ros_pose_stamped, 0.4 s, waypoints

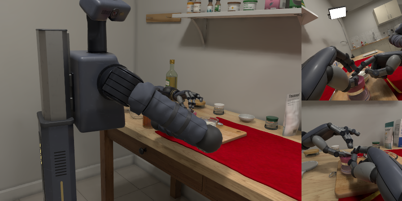R 490 90 806, 52 65 -55, 83 -25 49, 0, tips 33 78 94, 29 109 121, 5 41 64, -10 38 59, -22 37 55. L 533 104 861, -9 -80 -59, -28 59 -76, 15, tips 15 -29 123, 22 -59 124, 5 -60 126, -13 -110 121, -30 -107 101. Base. Camera -241 -1083 1230, 42 88 -23, 90 -43 2
right_pose: {position: {x: 0.4899, y: 0.0898, z: 0.8060}, orientation: {x: -0.637, y: -0.608, z: -0.469, w: 0.063}}
right_gripper: {position: 0.0000}
right_thumb: {thumb_x: 0.0328, thumb_y: 0.0784, thumb_z: 0.0945}
right_index: {index_x: 0.0290, index_y: 0.1092, index_z: 0.1215}
right_middle: {middle_x: 0.0052, middle_y: 0.0405, middle_z: 0.0640}
right_ring: {ring_x: -0.0096, ring_y: 0.0376, ring_z: 0.0591}
right_little: {little_x: -0.0220, little_y: 0.0374, little_z: 0.0549}
left_pose: {position: {x: 0.5326, y: 0.1037, z: 0.8611}, orientation: {x: 0.106, y: -0.886, z: 0.439, w: 0.103}}
left_gripper: {position: 0.0154}
left_thumb: {thumb_x: 0.0146, thumb_y: -0.0291, thumb_z: 0.1233}
left_index: {index_x: 0.0216, index_y: -0.0586, index_z: 0.1244}
left_middle: {middle_x: 0.0051, middle_y: -0.0603, middle_z: 0.1258}
left_ring: {ring_x: -0.0125, ring_y: -0.1098, ring_z: 0.1209}
left_little: {little_x: -0.0296, little_y: -0.1071, little_z: 0.1006}
base: {forward: 0.0000, left: 0.0000, turn_left: 0.000}

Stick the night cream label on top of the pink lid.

right_pose: {position: {x: 0.4897, y: 0.0899, z: 0.8029}, orientation: {x: -0.638, y: -0.609, z: -0.467, w: 0.063}}
right_thumb: {thumb_x: 0.0327, thumb_y: 0.0784, thumb_z: 0.0945}
right_index: {index_x: 0.0279, index_y: 0.1047, index_z: 0.1232}
right_middle: {middle_x: 0.0052, middle_y: 0.0401, middle_z: 0.0648}
right_ring: {ring_x: -0.0104, ring_y: 0.0372, ring_z: 0.0588}
right_little: {little_x: -0.0216, little_y: 0.0373, little_z: 0.0552}
left_pose: {position: {x: 0.5300, y: 0.1093, z: 0.8632}, orientation: {x: 0.106, y: -0.886, z: 0.439, w: 0.103}}
left_thumb: {thumb_x: 0.0148, thumb_y: -0.0290, thumb_z: 0.1234}
left_index: {index_x: 0.0218, index_y: -0.0591, index_z: 0.1245}
left_middle: {middle_x: 0.0052, middle_y: -0.0611, middle_z: 0.1259}
left_ring: {ring_x: -0.0125, ring_y: -0.1091, ring_z: 0.1209}
left_little: {little_x: -0.0297, little_y: -0.1077, little_z: 0.1002}
